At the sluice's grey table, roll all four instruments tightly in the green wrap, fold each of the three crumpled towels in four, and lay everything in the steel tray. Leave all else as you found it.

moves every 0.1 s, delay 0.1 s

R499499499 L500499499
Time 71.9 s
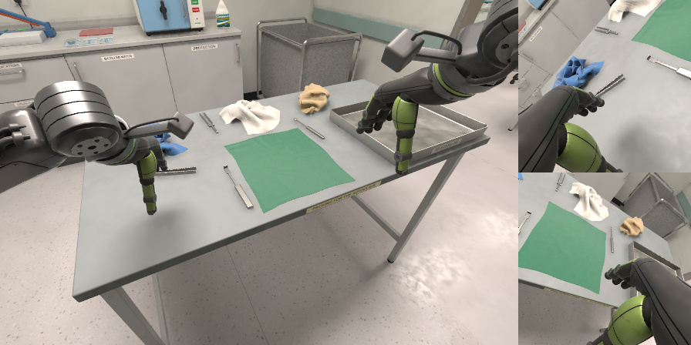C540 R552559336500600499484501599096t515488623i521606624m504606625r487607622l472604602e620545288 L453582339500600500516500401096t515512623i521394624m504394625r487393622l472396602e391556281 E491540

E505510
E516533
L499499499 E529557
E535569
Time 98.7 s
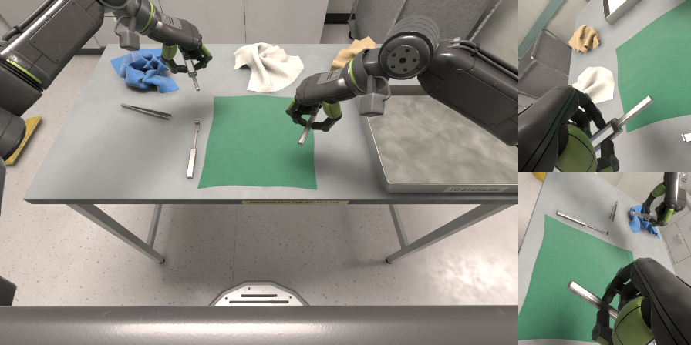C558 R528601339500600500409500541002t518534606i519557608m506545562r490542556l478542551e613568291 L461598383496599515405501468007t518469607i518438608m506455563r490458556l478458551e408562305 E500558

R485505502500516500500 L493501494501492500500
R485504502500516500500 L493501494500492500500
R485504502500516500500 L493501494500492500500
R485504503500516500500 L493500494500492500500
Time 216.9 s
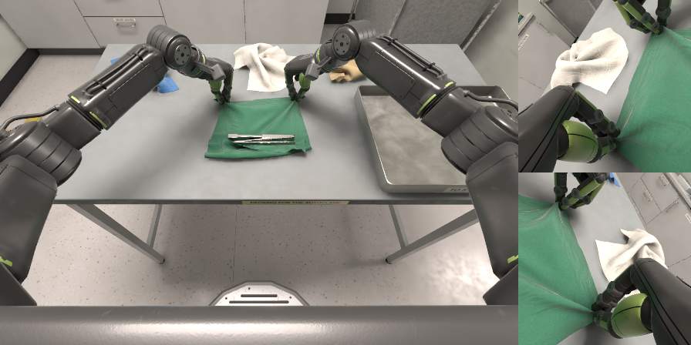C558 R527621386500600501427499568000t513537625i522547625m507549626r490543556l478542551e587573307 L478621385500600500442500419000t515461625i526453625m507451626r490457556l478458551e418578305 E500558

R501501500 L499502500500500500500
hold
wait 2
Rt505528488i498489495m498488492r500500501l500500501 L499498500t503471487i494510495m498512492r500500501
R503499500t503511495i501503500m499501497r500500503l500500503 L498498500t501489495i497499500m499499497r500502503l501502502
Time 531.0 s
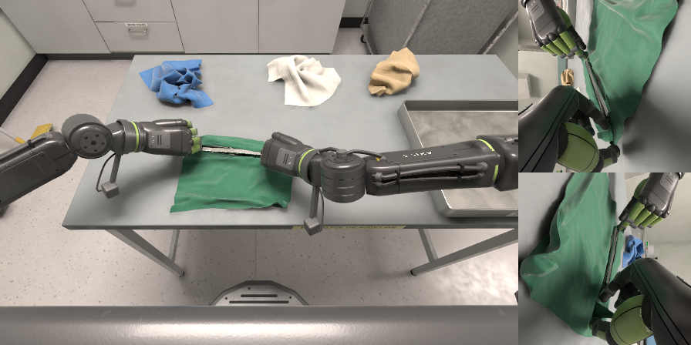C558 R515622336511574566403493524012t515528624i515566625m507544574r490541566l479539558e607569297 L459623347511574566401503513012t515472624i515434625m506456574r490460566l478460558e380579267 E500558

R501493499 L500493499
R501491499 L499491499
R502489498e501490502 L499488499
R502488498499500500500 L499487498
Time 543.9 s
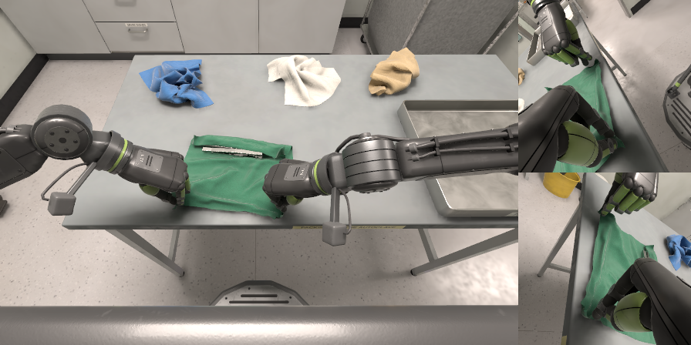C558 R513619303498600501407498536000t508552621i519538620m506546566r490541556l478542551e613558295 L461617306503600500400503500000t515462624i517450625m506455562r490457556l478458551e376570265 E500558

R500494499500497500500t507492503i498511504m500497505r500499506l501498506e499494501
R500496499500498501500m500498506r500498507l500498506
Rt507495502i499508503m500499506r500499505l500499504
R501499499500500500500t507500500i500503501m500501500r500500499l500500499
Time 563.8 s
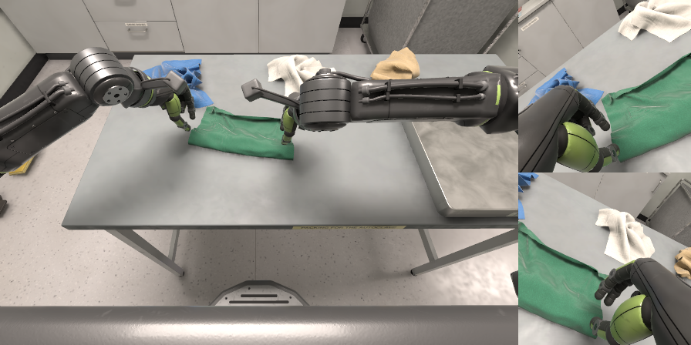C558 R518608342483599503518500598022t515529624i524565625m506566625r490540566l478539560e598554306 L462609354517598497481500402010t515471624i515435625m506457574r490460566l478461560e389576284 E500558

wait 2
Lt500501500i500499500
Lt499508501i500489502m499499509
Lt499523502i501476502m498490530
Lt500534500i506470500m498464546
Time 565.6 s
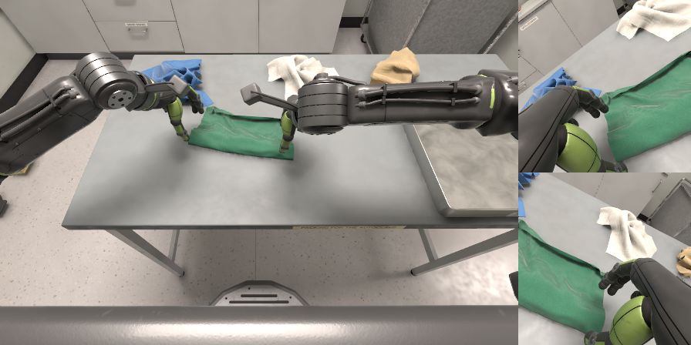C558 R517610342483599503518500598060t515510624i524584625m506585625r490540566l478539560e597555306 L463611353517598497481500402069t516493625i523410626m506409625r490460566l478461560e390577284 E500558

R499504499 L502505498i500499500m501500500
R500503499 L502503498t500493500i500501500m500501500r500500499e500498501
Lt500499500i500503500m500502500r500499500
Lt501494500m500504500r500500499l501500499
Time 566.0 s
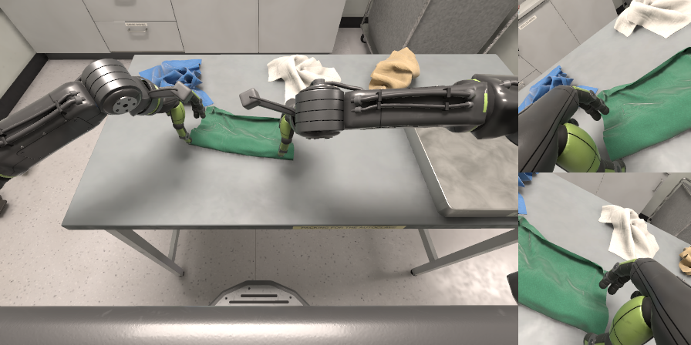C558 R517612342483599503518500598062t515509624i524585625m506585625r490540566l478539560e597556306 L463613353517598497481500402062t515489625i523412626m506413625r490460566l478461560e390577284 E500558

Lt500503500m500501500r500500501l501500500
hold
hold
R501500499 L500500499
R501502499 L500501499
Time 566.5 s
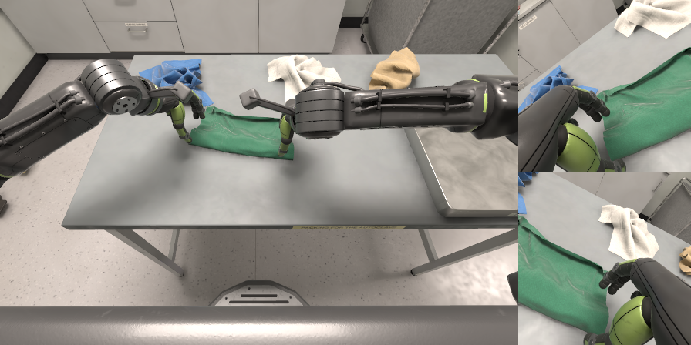C558 R517612342483599503518500598062t515509624i524585625m506585625r490540566l478539560e597556306 L463613353517598497481500402061t515491625i523415626m506415625r490460566l479461560e390577284 E500558

R500505499 L501504499
R500507500e498501501 L501507500
R501509500 L501509500
R501510499 L500510499
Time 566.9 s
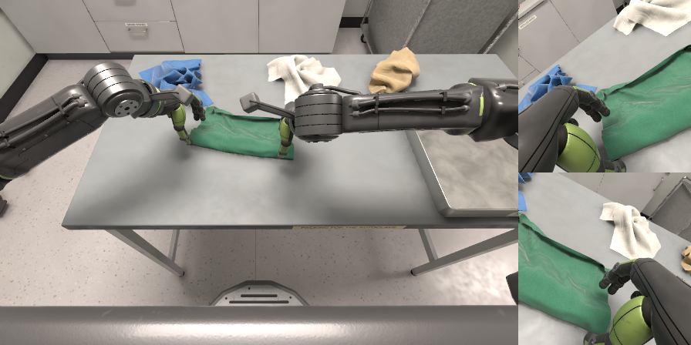C558 R517615342483599503518500598062t515509624i524585625m506585625r490540566l478539560e596557307 L463615353517599497481500402062t515492625i523415626m506414625r490460566l479461560e390578284 E500558

R501511499 L501510499
R500510499 L500510499
R500509499 L501509499
R500508499 L500507499
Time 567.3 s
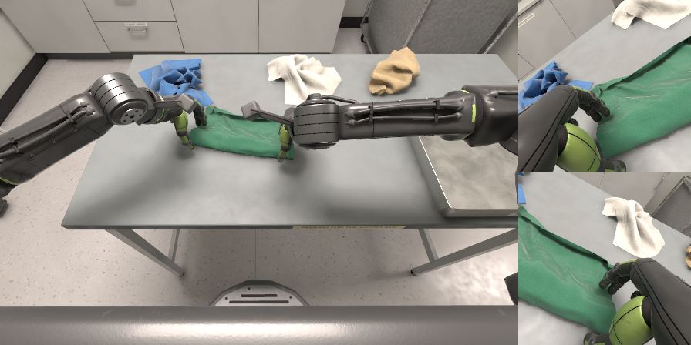C558 R517619342483599503518500598062t515509624i524585625m506585625r490540566l478539560e596559306 L463620353517598497481500402062t515492625i523415626m506414625r490460566l479461560e390580283 E500558

R501506500 L500505500
R501503499 L500503500
R501501499 L501501499
hold
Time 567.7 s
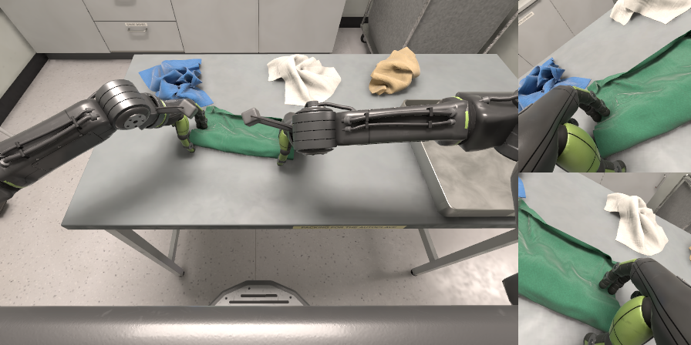C558 R517622342483599503518500598062t515509624i524585625m506585625r490540566l478539560e596561306 L463622353517598497481500402062t515492625i523415626m506414625r490460566l479461560e391581282 E500558

hold
hold
Rt500507500i499494500m500495500 Lt500496500i500504500m500505500
hold
Ri500494500m500495500 Lt500496500i500504500m500505500
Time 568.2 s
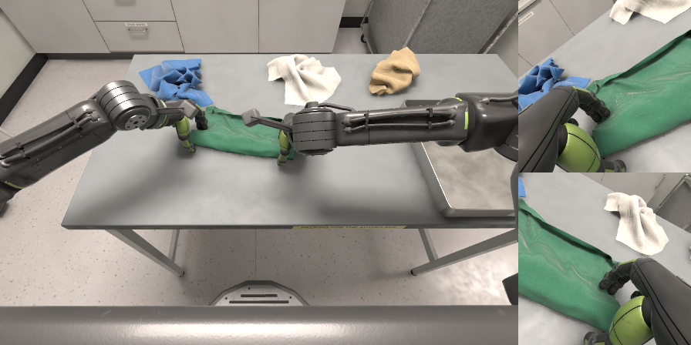C558 R517623342483599503518500598056t515512624i524582625m506583625r490540566l478539560e596561306 L463623353517598497481500402058t515490625i523417626m506417625r490460566l479461560e391581282 E500558

Rt500504500i500495500m500495500 Lt500496500i500505500m500505500
Rt500504500i500495500m500495500 Lt500496500i500505500m500505500
Ri500495500m500495500 Lt500496500i500505500m500505500
Rt500504500i500496500m500495500 Lt500496500i500505500m500505500
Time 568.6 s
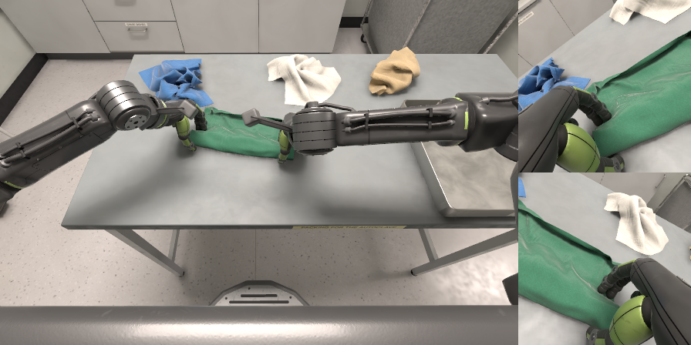C558 R517623342483599503518500598044t515517624i524575625m506577625r490540566l478539560e596561306 L463622353517598497481500402047t515485625i523423626m506423625r490460566l479461560e391581282 E500558

Rt500504500i500496500m500495500 Lt500496500i500506500m500505500
Rt500504500i500496500m500495500 Lt500496500i500506500m500505500
Rt500504500i500496500m500495500 Lt500495500i500506500m500505500
Rt500504500i500496500m500495500 Lt500495500i500506500m500505500
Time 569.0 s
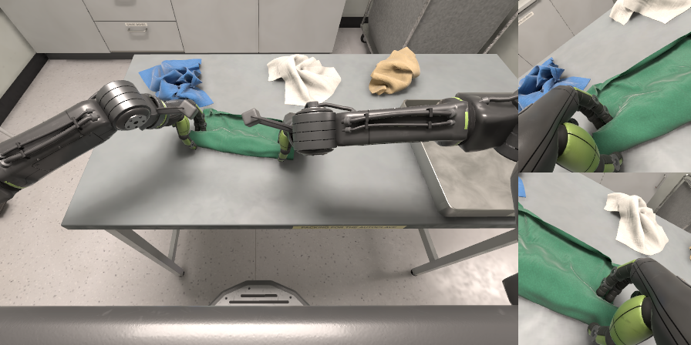C558 R517623342483599503518500598034t515522624i524570625m506571625r490540566l478539560e596561306 L463622353517598497481500402036t515481625i523430626m506429625r490460566l479461560e391581282 E500558

Rt500504500i500496500m500495500 Lt500495500i500506500m500505500
Rt500504500i500496500m500495500 Lt500495500i500506500m500505500
Rt500504500i500496500m500495500 Lt500494500i500506500m500505500
Rt500504500i500496500m500495500 Lt500494500i500506500m500505500
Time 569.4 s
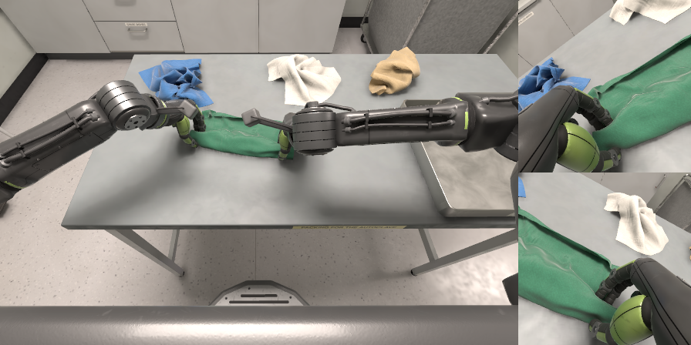C558 R517623342483599503518500598024t515526624i524565625m506564625r490540566l478539560e596561306 L463622353517598497481500402024t515475625i523437626m506435626r490460566l479461560e391581282 E500558

Rt500505500i500496500m500495500 Lt500494500i500506500m500505500
Rt500505500i500496500m500495500 Lt500494500i500507500m500506500
Rt500505500i500496500m500494500 Lt500494500i500507500m500506500
Rt500505500i500496500m500494500 Lt500494499i500508499m500506499
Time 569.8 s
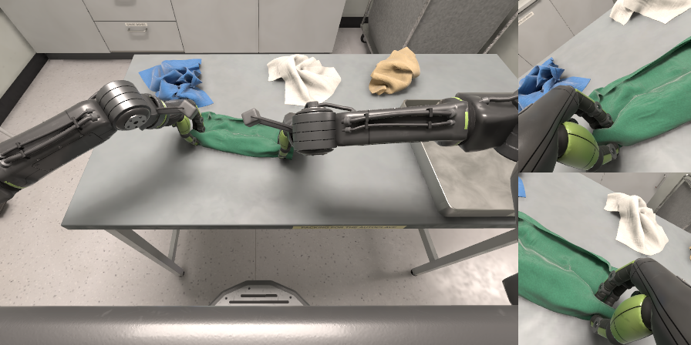C558 R517623342483599503518500598013t515531624i524561625m506558626r490540566l478539560e596561306 L463622353517598497481500402010t516468625i524443626m506442626r490460566l479461560e391581282 E500558

Rt500505500i500495500m500494500 Lt499494499i500508498m500506499
Rt500505500i500495500m500494500 Lt499493499i500507498m500506499
Rt500505500i500495500m500494499 Lm500505500
Rt500506500i500494500m500494499 Lt500494500m500505500
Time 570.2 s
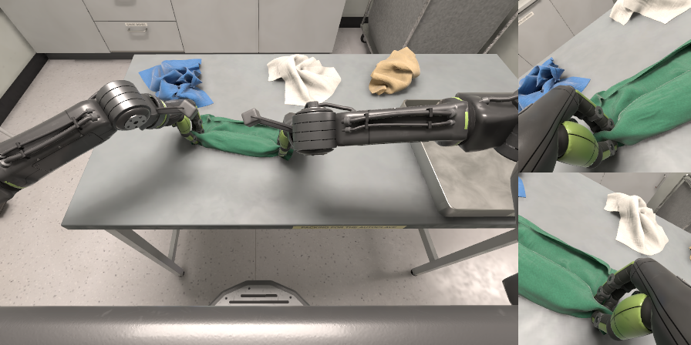C558 R517623342483599503518500598002t516536625i524556626m506552626r490540566l478539560e596561306 L463622353517598497481500402000t515464625i525450625m506448625r490460566l479461560e391581282 E500558

Rt499506499i500494499 Lt500497499i499501500m500501500
Rt499508499i500493499 Lt501483494i497507497m499507496r500500498l500500499
Rt500511497i499495498m499494497 Lt503470487i495514494m498513492r500500497l500500497
Rt502524491i496489496m498488493r500500498l501500498 Lt505462481i493519491m498517489
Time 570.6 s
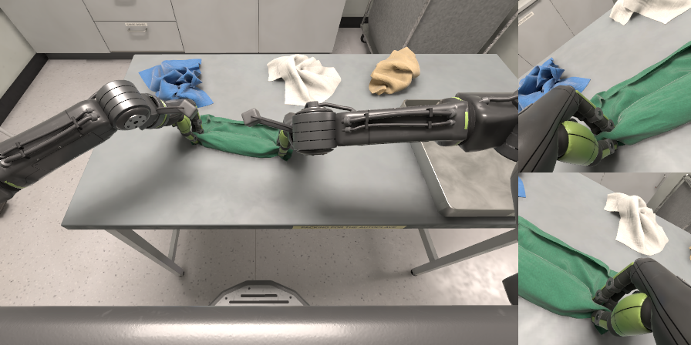C558 R517622342483599503518500598000t515537626i525552626m507551627r490540566l478539560e596561306 L463622353517598497481500402000t515463625i525450625m506450625r490460566l479461559e391581283 E500558

Rt504537482i494483492m497481489r500500497 Li492517492r500500497l501500497
Rt505541479i494483491m498479487l501500497 L500500500m496517490r500500497l501499497
R501500500i495483491m500481488r500500497 Lr500500497
Rr500500497l501500497 Lr500500497l500500498
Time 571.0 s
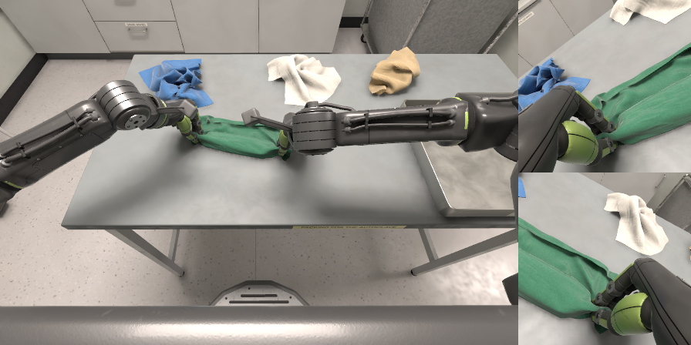C558 R517622342483599503518500598000t517538626i525550626m506549627r490540563l479539557e596561306 L463622353517598497481500402000t515462625i526452625m506451625r490460562l479460555e391581283 E500558

R501500500i493482492 L500500500r500500497l500500498
Rr500500497l500500498 Ll500500498
Ri494481491l500500498 L500500500r500499498l500499498
R501500500r500501497l500500498 Lr500499498
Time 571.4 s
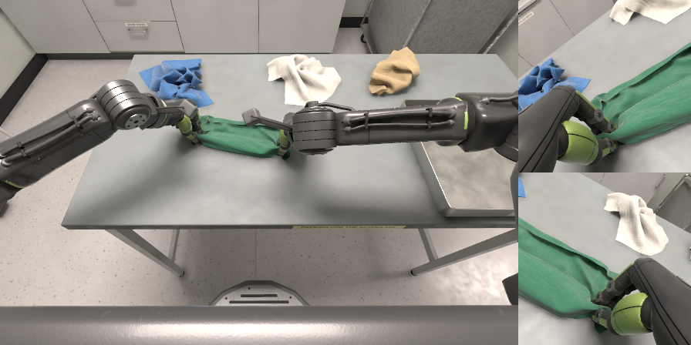C558 R517623342483599503518500598000t516538626i524551626m506549626r490540560l479539554e596561306 L463622354517598497481500402000t515462625i526452625m507451625r490460559l479460553e391581283 E500558

Rl500501498 Ll500499499
Rl500501498 Lr499499499l500499499
Rr499501498
Rl500501499 Lr500499499
Rr500501499 Lr500498499
Rr500502499l500501499
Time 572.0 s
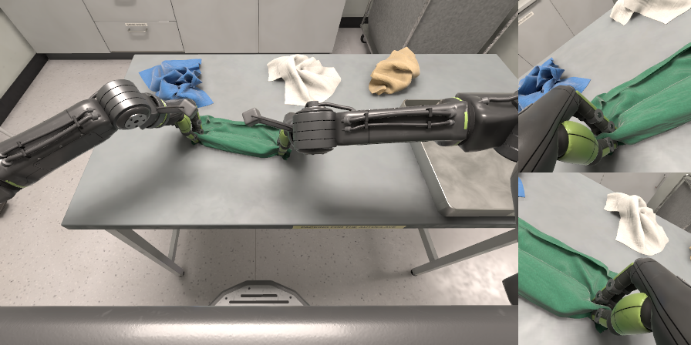C558 R517623343483599503518500598000t516538626i524552626m506549627r490542556l478541551e596561306 L463622354517598497481500402000t515462625i526452625m507451625r490458556l478459551e391581283 E500558

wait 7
R501498499 L500499499
R501497499 L500498499
R501495499 L500495500
R500492499 L500492500
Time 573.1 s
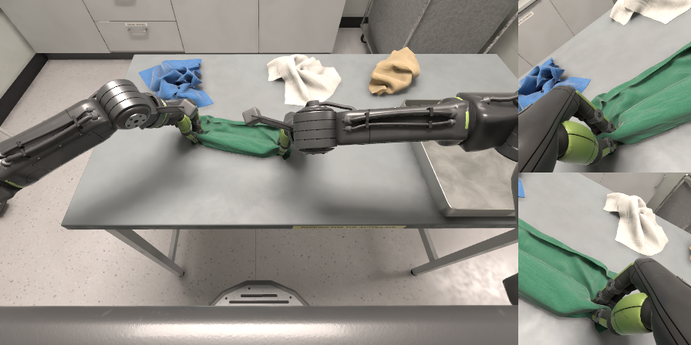C558 R517622343483599503518500598000t516538626i524552626m506549627r490543556l478542551e596561306 L463622354517598497481500402000t515462625i526452625m507451625r490457556l478458551e391581283 E500558

R500490499 L500490499500500500500
R501489499499500501500 L500489499499500500500
R501488500e501492500 L500488499498500501500
R501488500498500501500e499489501 L501488500498500501500
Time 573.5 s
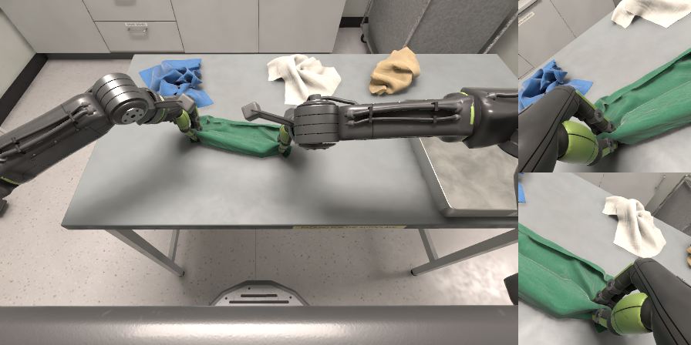C558 R517619342483598502518501598000t516538626i524552626m506549627r490543556l478542551e597560306 L463619353517598496481499402000t515462625i526452625m507451625r490457556l478458551e391580283 E500558

R501488500497500501500e502491500 L501488500497500501500
R501489499496500501500 L501488500497500500500
R501488499496500501500 L501487500497500500500
R501488500497500500500 L500488499496500501500
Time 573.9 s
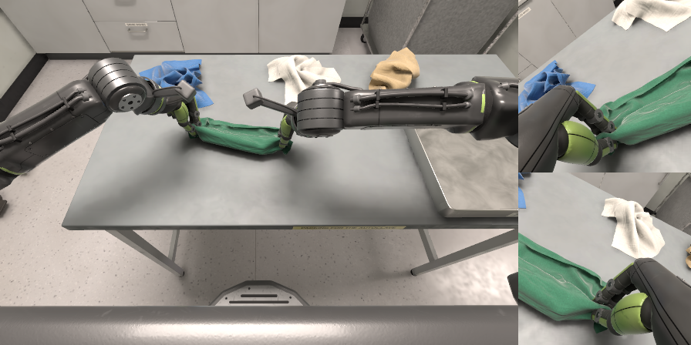C558 R517616342482598499518505598000t516538626i524552626m506549627r490543556l478542551e597556306 L463616354516598492482495402000t515462625i526452625m507451625r490457556l478458551e392578286 E500558

R501488500497500500500 L500488499496500501500
R500489499496500501500 L500489500497500501500
R501489499497500501500 L500489500497501501500
R501491500498500501500 L501491500497501500500
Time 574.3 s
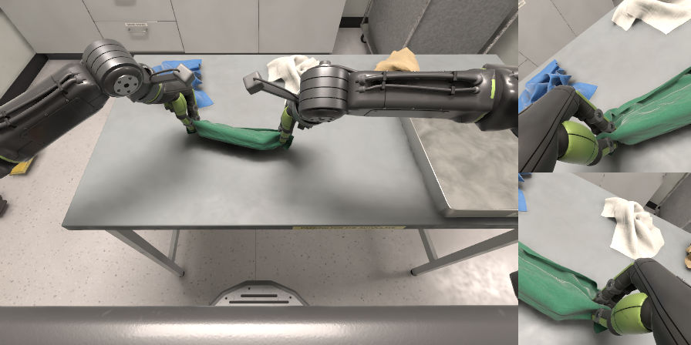C558 R517611342481598493519511598000t516538626i524552626m506549627r490543556l478542551e597554306 L463611354515598487482490402000t515462625i526452625m507451625r490457556l478458551e393575288 E500558

R501493500498500500500 L501493500498500500500
L500495499
R500497499
hold
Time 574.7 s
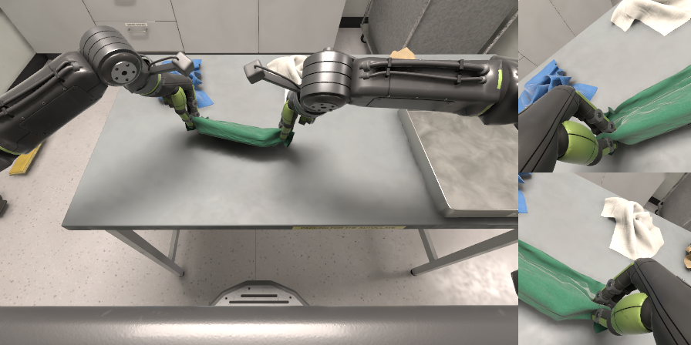C558 R517608343481598490519514597000t516538626i524552626m506549627r490543556l478542551e597553306 L463608354515598483481486403000t515462625i526452625m507451625r490457556l478458551e394574290 E500558

hold
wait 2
R501497499499500501500 L500497499499500500500
R501496499 L500496499
R501493499498500501500 L501493500498500501500
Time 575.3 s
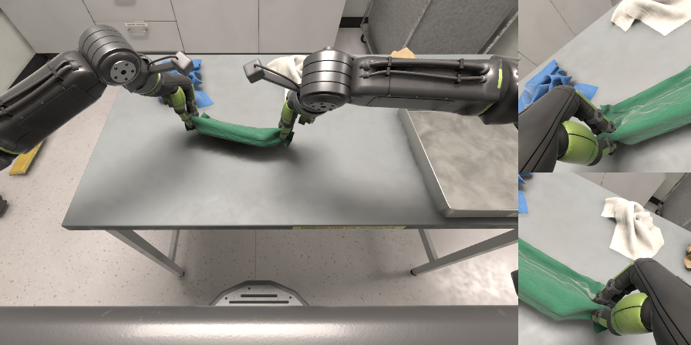C558 R517608343480597489519514597000t516538626i524552626m506549627r490543556l478542551e598552306 L463608354515597483481486403000t515462625i526452625m507451625r490457556l478458551e394574290 E500558

R501491499496500501500 L501490500496500501500
R501489499495500501500 L501488499495500501500
R501488499495500501500 L500488499495500501500
R500487498495499501500 L500487499495500501500
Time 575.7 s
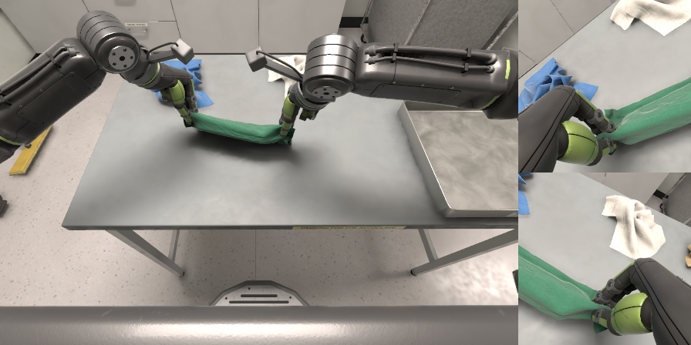C558 R517605342479597484519520596000t516538626i524552626m506549627r490543556l478542551e598551306 L463605353514597478482480404000t515462625i526452625m507451625r490457556l478458551e395572292 E500558

R500487498494500501500 L500487498494500501500
R500487497494500501500e499491501 L500487496494500501500e504497505
R500488496495500501500 L500488496495500501500e503490506
R500489496496500501500 L500489496496501502500e503490506
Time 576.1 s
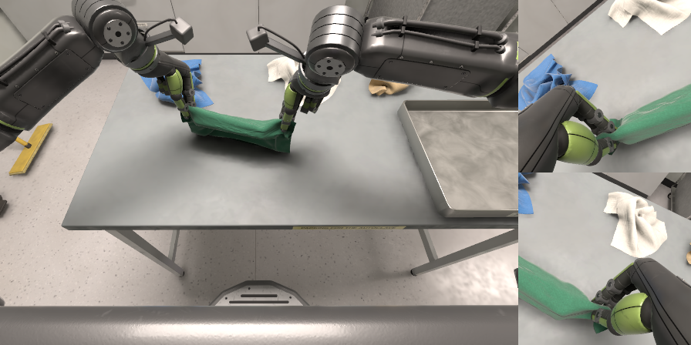C558 R517600342478595476518528594000t516538626i524552626m506549626r490543556l478542551e597548306 L463600353512595470482472406000t515462625i526452625m507451625r490457556l478458551e398570295 E500558

R500490496496500501500 L499490497496500501500
R501493497497500501500 L500493497497500500500
R501495498 L500495498498500500500
R501497498499500500500
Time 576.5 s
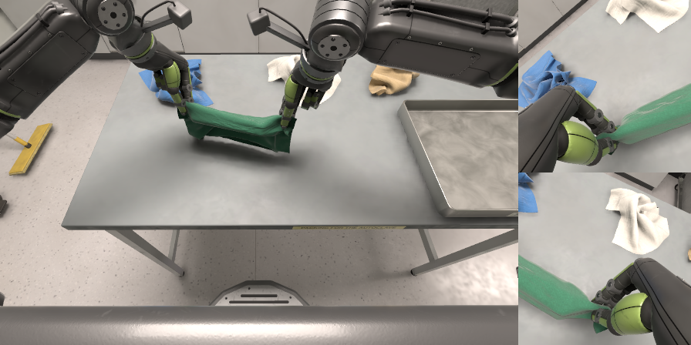C558 R517596340476593471518533593000t516538626i524552626m506549626r490543556l478542551e597546306 L463596351511593465482467407000t515462625i526452625m507451625r490457556l478458551e399566297 E500558

hold
hold
hold
hold
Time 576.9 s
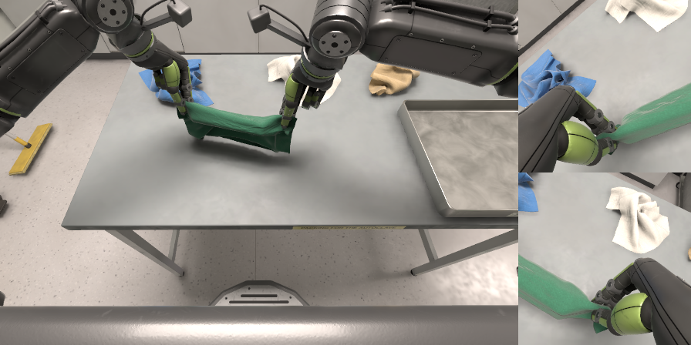C558 R517595340477592470518534592000t516538626i524552626m506549626r490543556l478542551e597546306 L463595351511592464482466408000t515462625i526452625m507451625r490457556l478458551e399566298 E500558

hold
hold
L500498499
hold
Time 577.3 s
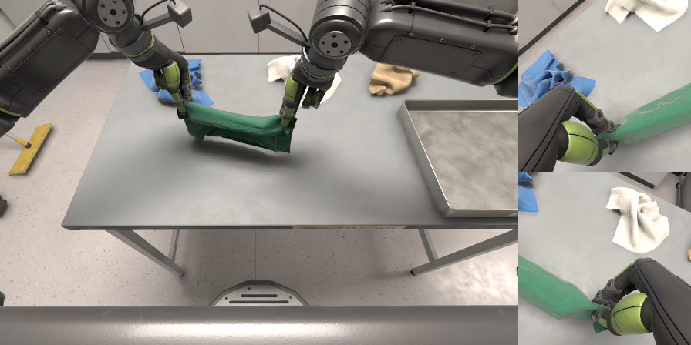C558 R517595340477592470518534592000t516538626i524552626m506549626r490543556l478542551e597546306 L463596351511592464482466408000t515462625i526452625m507451625r490457556l478458551e399566298 E500558

hold
R500499498 L500499497
R500500496 L500499495
R499501492 L499500492
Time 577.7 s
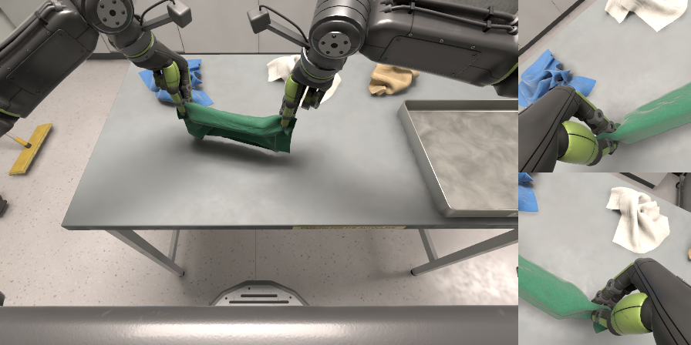C558 R516596340476592470518534592000t516538626i524552626m506549626r490543556l478542551e597546306 L463596351511592464482466408000t515462625i526452625m507451625r490457556l478458551e399566297 E500558

R499502489 L498502489
R499503488 L498504488
R499505489 L498505489
R499507493 L499506493
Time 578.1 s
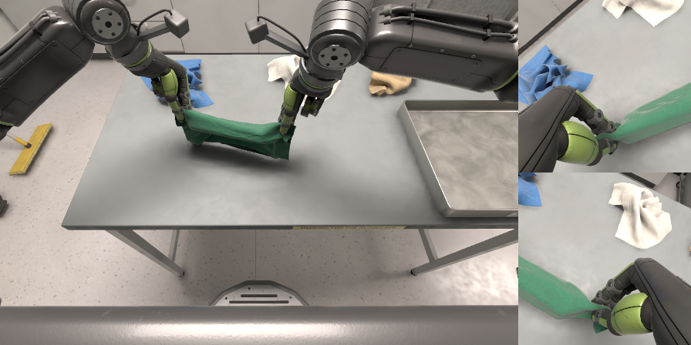C558 R516597336477593470518534592000t516538626i524552626m506549626r490543556l478542551e598547306 L462597347511593464482466408000t515462625i526452625m507451625r490457556l478458551e396567295 E500558

R500508498 L500507498
R502507504 L501507505
R503506509 L502507509
R503506512501500500500 L503506512501500500500
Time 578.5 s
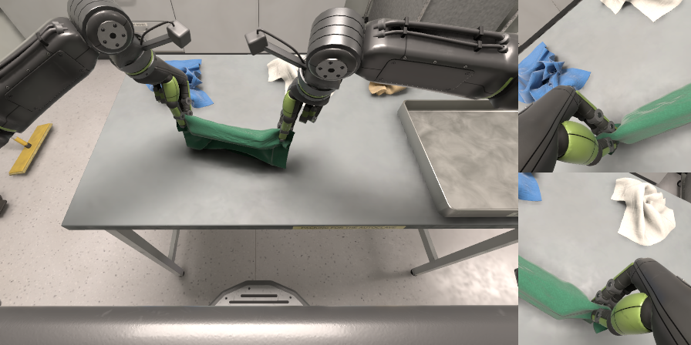C558 R516601336477593470518534592000t516538626i524552626m506549626r490543556l478542551e598549306 L462601347511592464482466408000t515462625i526452625m507451625r490457556l478458551e396569294 E500558

R503506512 L503506512
R504506512502500500500 L503506512502500500500
R504507512502500500500 L503507512
R503508512502500499500 L503507512502500500500
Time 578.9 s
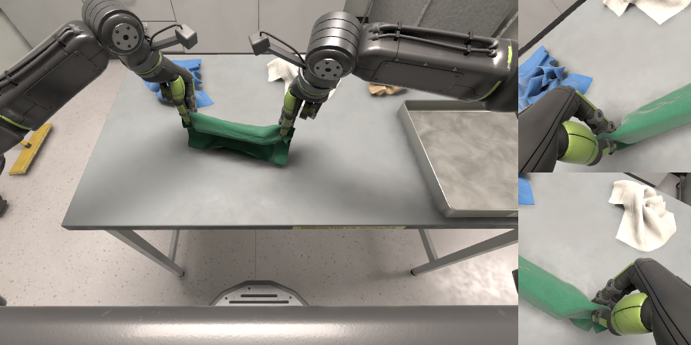C558 R517604342477593472518533593000t516538626i524552626m506549626r490543556l478542551e597551306 L463604353511593465482467407000t515462625i526452625m507451625r490457556l478458551e399570296 E500558

R503508511503500499500 L502507512503500500500
R503508511504500500500 L502508511504500499500
R503508511504500500500e500501500 L503509510504500499500
R503509510504500499500 L502509509505500499500
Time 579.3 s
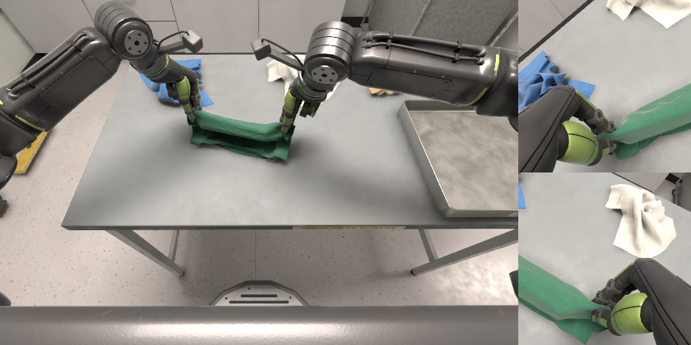C558 R518609347477594476518529594000t516538626i524552626m506549626r490543556l478542551e597553306 L464609358512594469482471406000t515462625i526452625m507451625r490457556l478458551e401572297 E500558

R502510509505500499500 L502509509505500499500
R502511508506500499500 L501510509506500499500
R503510508506500499500 L502510508506500499500
R503509507506500499500 L502509507506500499500
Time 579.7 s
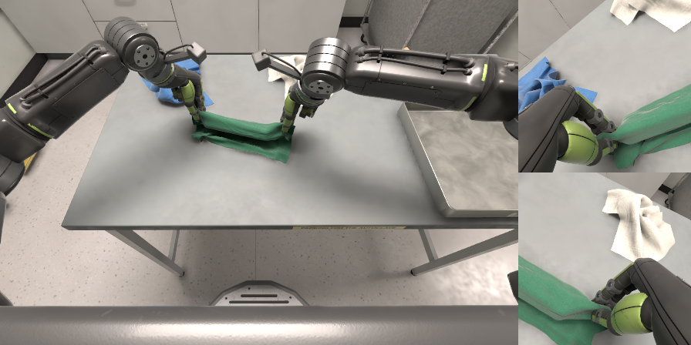C558 R519614352479596483518521596000t516538626i524552626m506549627r490543556l478542551e596554306 L465614363513596476482479404000t515462625i526452625m507451625r490457556l478458551e402575297 E500558

R502507505505500499500 L501507505505500499500
R501505503504500499500 L501506503504500499500
R501503502 L500503502
hold
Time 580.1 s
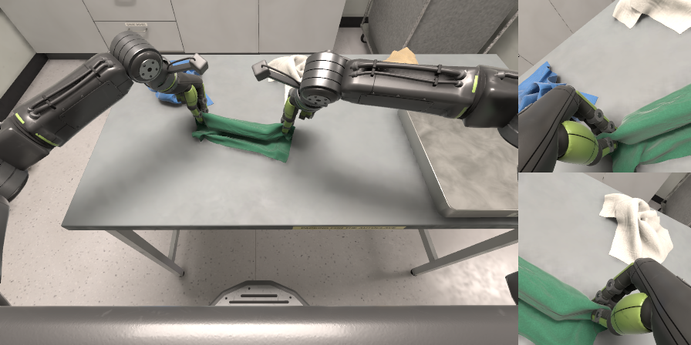C558 R519617355480597489518515597000t516538626i524552626m506549627r490543556l478542551e596557306 L466617366514597483481485403000t515462625i526452625m507451625r490457556l478458551e402578295 E500558

L500499499501500500500
hold
L500498499
hold
